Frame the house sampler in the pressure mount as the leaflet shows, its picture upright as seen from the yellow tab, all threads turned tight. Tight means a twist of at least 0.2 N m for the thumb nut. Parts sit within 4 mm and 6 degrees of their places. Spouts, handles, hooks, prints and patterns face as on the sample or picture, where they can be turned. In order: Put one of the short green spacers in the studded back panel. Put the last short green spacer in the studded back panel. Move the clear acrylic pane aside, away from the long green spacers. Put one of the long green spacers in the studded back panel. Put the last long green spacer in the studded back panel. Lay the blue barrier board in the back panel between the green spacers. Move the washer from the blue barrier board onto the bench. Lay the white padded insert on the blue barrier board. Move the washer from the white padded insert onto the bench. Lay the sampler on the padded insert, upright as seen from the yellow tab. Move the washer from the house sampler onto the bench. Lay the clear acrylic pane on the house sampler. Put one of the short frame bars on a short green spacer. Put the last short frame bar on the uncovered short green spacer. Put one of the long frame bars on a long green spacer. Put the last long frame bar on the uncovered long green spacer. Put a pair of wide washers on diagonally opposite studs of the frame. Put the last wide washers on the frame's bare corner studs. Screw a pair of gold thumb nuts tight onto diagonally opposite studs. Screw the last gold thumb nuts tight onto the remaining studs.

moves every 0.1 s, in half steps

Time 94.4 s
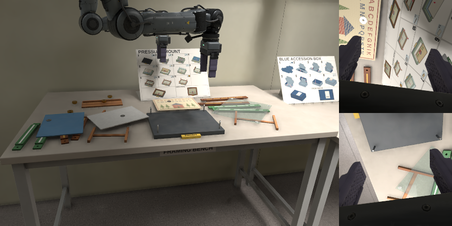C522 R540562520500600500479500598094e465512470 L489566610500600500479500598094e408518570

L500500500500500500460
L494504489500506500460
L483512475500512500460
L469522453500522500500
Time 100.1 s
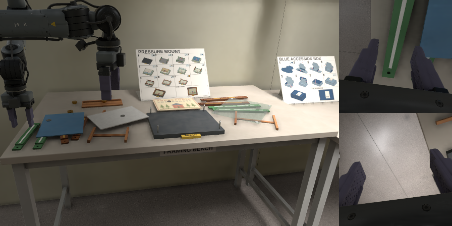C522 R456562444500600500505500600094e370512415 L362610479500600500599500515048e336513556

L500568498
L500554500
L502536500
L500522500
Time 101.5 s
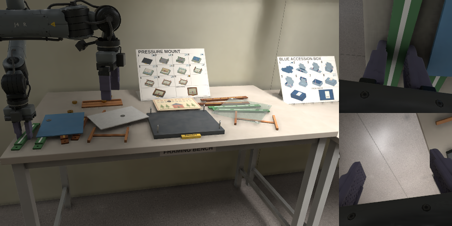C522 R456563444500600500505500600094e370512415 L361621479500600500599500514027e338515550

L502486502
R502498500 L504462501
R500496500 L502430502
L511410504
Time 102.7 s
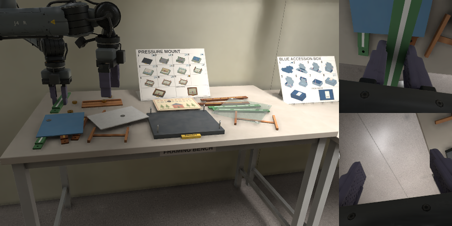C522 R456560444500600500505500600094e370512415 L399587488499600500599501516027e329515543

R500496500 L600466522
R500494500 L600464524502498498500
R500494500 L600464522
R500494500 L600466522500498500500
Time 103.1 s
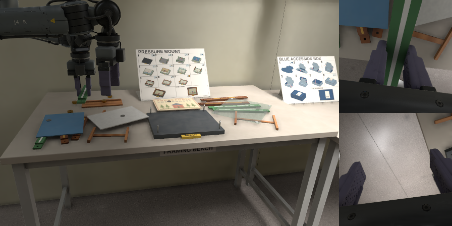C522 R456559444500600500505500600094e371512415 L422579493500600500598500517027e339518530

R502494500 L600466522500498500500
R502496500 L600464522
R500496500 L600464522502498500500
R498496500 L599466520
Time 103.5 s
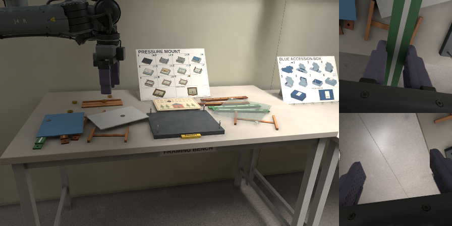C522 R456558444500600500505500600094e371512415 L444572499499600500598501519027e356517522

R500496500 L600466522500498498500
L598464523
R500498500 L598464523500498500500
R500498500 L600464522
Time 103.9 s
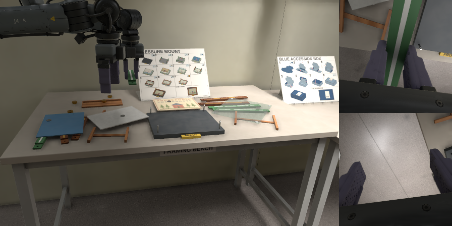C522 R456557444500600500505500600094e371512415 L463565503499600500598501520027e376512520

L598464523502498500500
R500498500 L591468522502498498500
R500498500 L572474517
R500498500 L549482513
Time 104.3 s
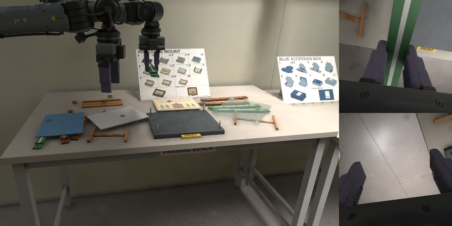C522 R456557444500600500505500600094e371512415 L484557508500600500598500521027e395502522

L523492506
L506498501
hold
L500500500
hold
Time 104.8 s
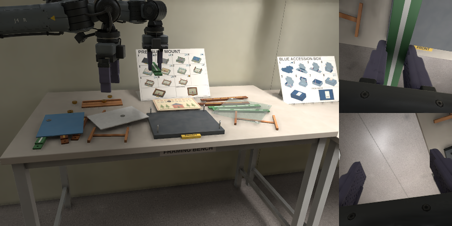C522 R456557444500600500505500600094e371512415 L486557509500600500598500521027e398500523

R500506500e500506500 L500506500e500506498
R500518500e500518500 L500516500e500518498
R498530500e500530500 L498528498e500530498
R500538500e500538500 L500538500e500538498
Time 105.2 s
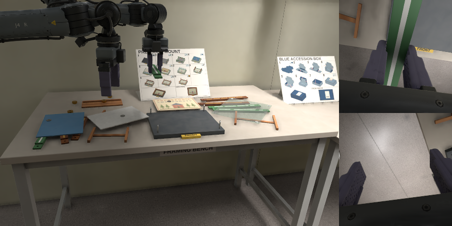C522 R456561444500600500505500600094e371515415 L486561509500600500598500521027e398503523

R500546500e500540500 L500548500e500540500
R500548500e500540500 L500550500e500540502
R500544500e500540500 L500542500e500540500
R500540500e500540500 L500538500e500540500
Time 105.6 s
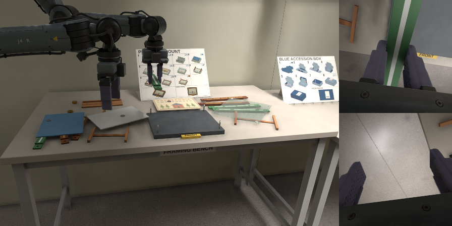C522 R456571444500600500505500600094e371524415 L486571509500600500598500521027e398512523

R500538500e500540500 L500538500e500540500
R500540500e500540500 L500540500e500540500
R500540500e500540500 L500540500e500540500
R500540500e500540500 L500540500e500540500
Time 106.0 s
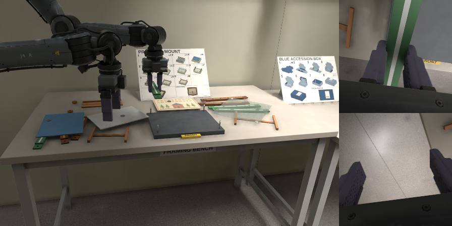C522 R456580444500600500505500600094e371533415 L486580508500600500598500521027e398521523

R500540500e500540500 L500540500e500540500
R500538500e500540500 L500538500e500540500
R500536500e500540500 L500536500e500540498
R500538500e500540500 L500536500e500540498
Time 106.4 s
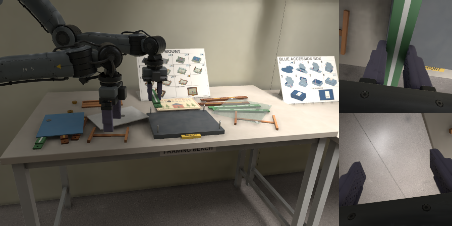C522 R456589444500600500505500600094e371542415 L486589509500600500598500521027e398530523

R500540500e500540500 L500540500e502540500
R500542500e500540500 L500542500e502540500
R500536500e500540500 L500536502e500540498
R500526500e502540500 L500526500e499540496
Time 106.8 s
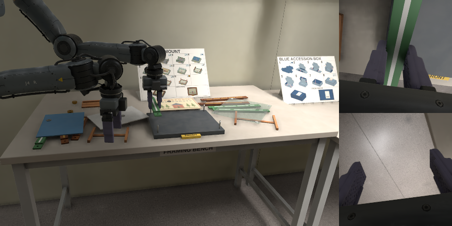C522 R456597444500600500505500600094e371551415 L486597509500600500598500521027e398540523

R502516500e502526500 L500516500e499528496
R502506500
L502500500
hold
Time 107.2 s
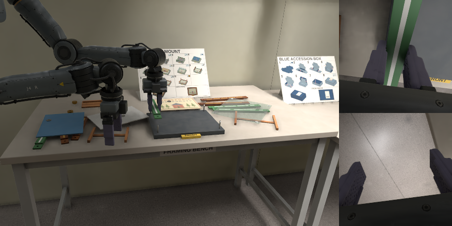C522 R456600444500600500505500600094e371555415 L486600509500600500598500521027e398543522

hold
hold
L498518500498500502500
L498534502499500504500
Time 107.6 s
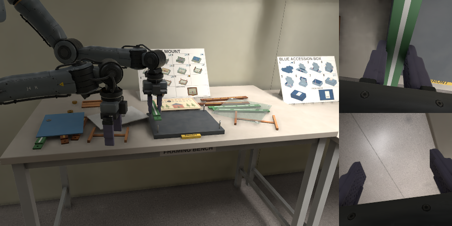C522 R456600444500600500505500600094e371555415 L486603509499600500598501521027e398543523

L500536502
L500530500
L500524500
L500520502
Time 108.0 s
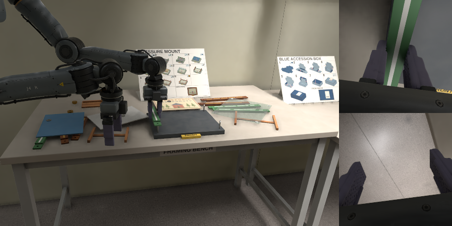C522 R456600444500600500505500600094e371555415 L486608509498600499598502521027e399542524

L498516500500498502500
hold
hold
L498496502506500491500
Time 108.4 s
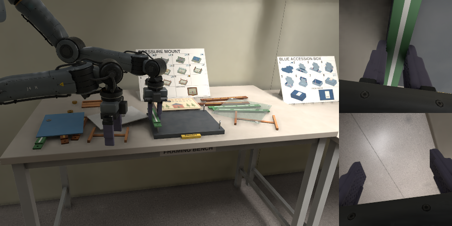C522 R456600444500600500505500600094e371555415 L486610509499600499598501521027e400542524

L496492503511500480500
hold
L496502499501500496500
L495504497
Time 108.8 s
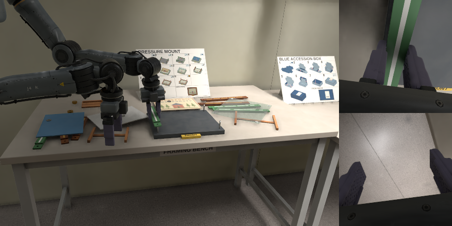C522 R457600444500600500505500600094e371555415 L486609509509600503597491521027e394546526

hold
L497506496
L497506494499500504500
L498508498499500514500
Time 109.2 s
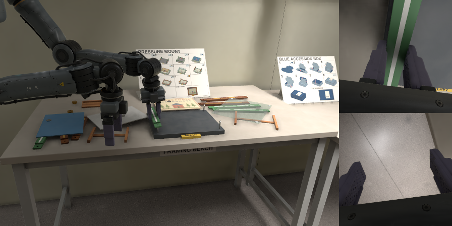C522 R456600444500600500505500600094e371555415 L486610509506600503597493521027e395545526

L498510500496500521500
L500506500497500515500
hold
L498500500
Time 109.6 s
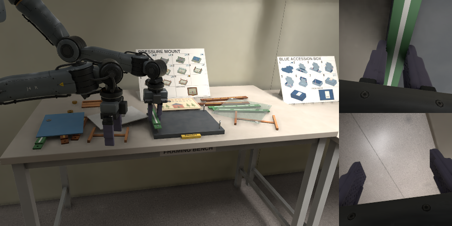C522 R456600444500600500505500600094e371555415 L486611509498600501598502521027e401541524

hold
L498502500
L498514500
L498526498
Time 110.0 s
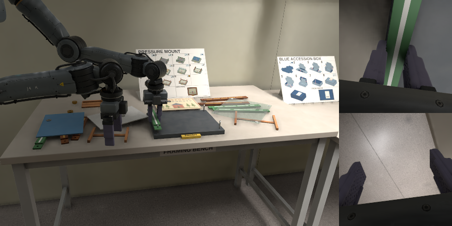C522 R456600444500600500505500600094e371555415 L486613509498600502598502521027e401541524

L498526498
L496520499
L496510501
hold
hold
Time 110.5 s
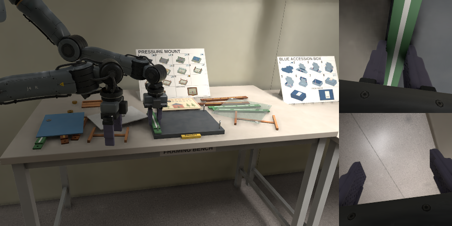C522 R457600444500600500505500600094e371555415 L486616509498600502598502521027e402540525

L496506501498500500513
hold
hold
hold
hold
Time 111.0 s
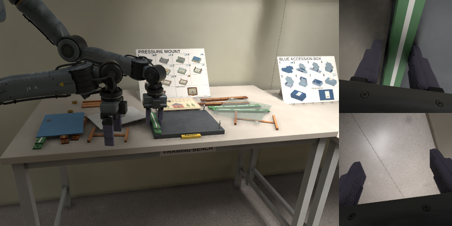C522 R456600444500600500505500600094e371555415 L485616509497600502598502521040e401540525

L502502500498500500500
hold
hold
R491500498500508500460 L500486500
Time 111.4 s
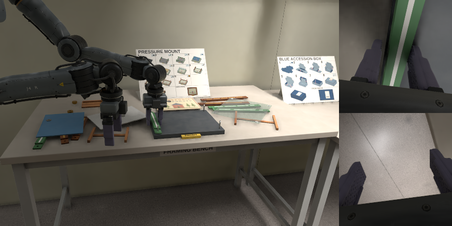C522 R456600444500600500505500600094e371555415 L485616509497600501598502521040e402540525

R483500495502516498460 L500466498
R470500493501526496460 L493440495500496500500
R464500492501532496500 L487430494500494500500
R477500494502522498460 L489454496
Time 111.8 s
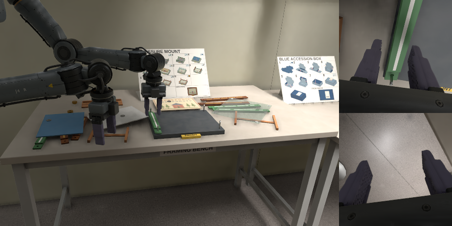C522 R450600442503600501525498597066e364557412 L484603508498600501597502524040e398543523

R494500499 Le508494501
Le520486509
L504498501e520484509
L500500500e520484509
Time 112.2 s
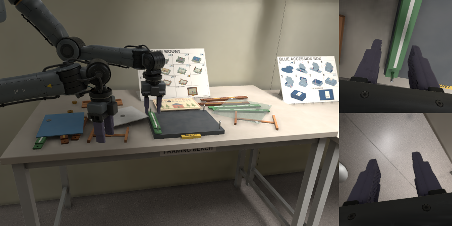C522 R450600442503600501526498597047e363558412 L484602508498600501597502524040e400541524

Le523482512
Le523480514
Le525476514
Le527474515
